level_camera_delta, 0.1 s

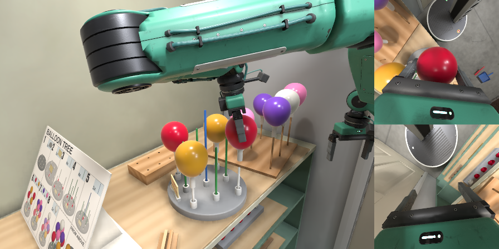R 535 447 709, 0 100 0, -100 0 -1, 110. L 148 304 651, 21 98 -3, -12 -1 -99, 91. Base. Camera 569, -2 39 92, 100 5 0

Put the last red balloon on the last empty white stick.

R500500500 L498508491500502500487 B500500500
